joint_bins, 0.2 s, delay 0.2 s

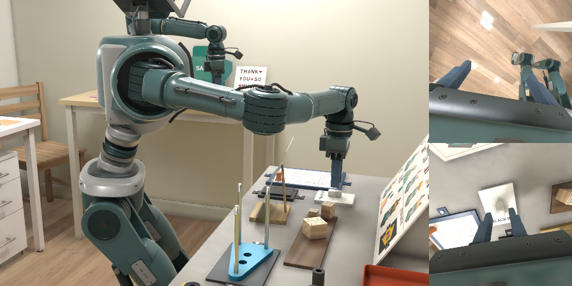R joints 82 43 -87 89 -95 88 70, 510 -227 57, 0 0 -100, -42 -91 0, 32. L joints 37 117 -32 132 112 -82 25, 263 403 184, 0 0 -100, 0 -100 0, 110. Torso joints 384. Base. Camera 102 -1405 473, 8 96 -25, 100 -8 0

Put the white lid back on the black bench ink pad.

125 127 127 126 126 125 127 75 128 128 128 128 128 128 128 255 128 128 128 128
